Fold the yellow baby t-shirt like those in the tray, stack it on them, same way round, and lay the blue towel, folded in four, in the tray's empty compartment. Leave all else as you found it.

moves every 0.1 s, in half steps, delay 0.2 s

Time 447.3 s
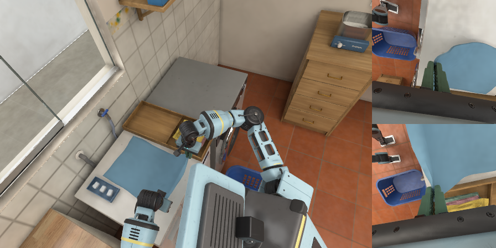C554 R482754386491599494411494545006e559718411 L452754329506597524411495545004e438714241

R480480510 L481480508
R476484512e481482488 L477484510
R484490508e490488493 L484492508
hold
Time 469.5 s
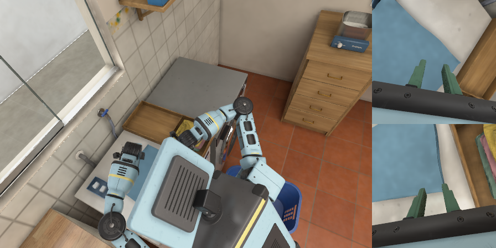C554 R463768391462592505556519581033e551719427 L413762389481594529514474595034e412716298

R470500477500490500500e465490493 L470500460500490500500 B501501477
R470500477500490500500e463490492 L470500460500490500500 B501500477
R470500477500492500500e466492494 L469500461500490500500 B501500477
R467500477500490500500 L469500461500490500500 B501500476
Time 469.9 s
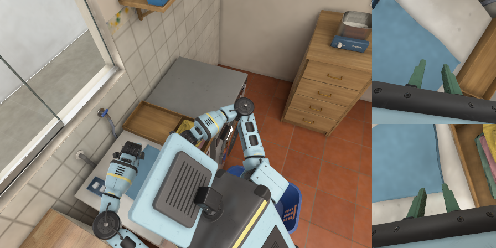C554 R463768391462592505556519581033e552718425 L413762389481594529514474595034e408715298

R467500474500490500500 L469500459500492500500e479492461 B501501476
R467500474500490500500 L467498457498492499500e481490463 B501501476
R468500476500490500500 L467500457498490499500 B501500475
R468500476500490500500 L467500457500490500500 B501500475
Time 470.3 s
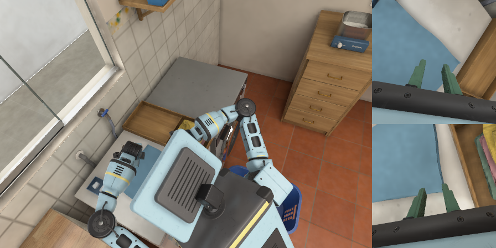C554 R463768391462592505556519581033e553717422 L413762389481594529514473595034e404714299

R467500477499490502500 L469500459500490500500 B501501475
R467500474499490502500 L467500457500490500500 B501501476
R467500474500490500500 L467500457500490500500 B501500476
R467500474500490500500 L468500460500490500500e482496461 B501500476
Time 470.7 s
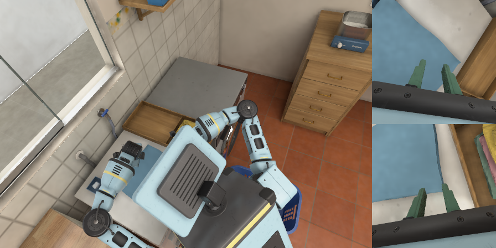C554 R464768391462592505556519581033e555716420 L413762389481594529515474595034e399714300

R467500477500492500500 L469500461500490500500e484494462 B501500475
R468500476502492501500 L469500459498490499500 B501501476
R468500476502490501500 L469500459498490499500 B501501477
R469500479500490500500 L469500461500492500500 B501500477
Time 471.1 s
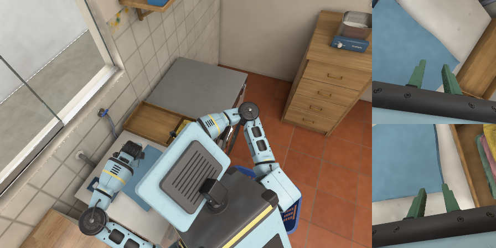C554 R464768391462592505557519580033e556716416 L413762389481594529514473595034e394714302

R470500480500492500500e469494491 L471500463499492502500 B501500478
R473500479500492500500 L474500465499492502500 B501500478
R471498478500492500500 L472500464500492500500 B501501479
R471500478500492500500 L471500465500492500500 B501501480
